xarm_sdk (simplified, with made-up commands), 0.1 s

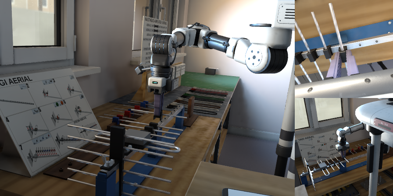R 561 142 159, 0 0 -100, 1 -100 0, 13. Base. Camera 282 1065 410, 32 -92 -21, -94 -34 6
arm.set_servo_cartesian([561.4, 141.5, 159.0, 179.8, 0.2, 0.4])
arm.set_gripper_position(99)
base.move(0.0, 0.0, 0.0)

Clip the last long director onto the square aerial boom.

arm.set_servo_cartesian([561.4, 141.5, 144.0, 179.8, 0.3, 0.4])
arm.set_gripper_position(0)
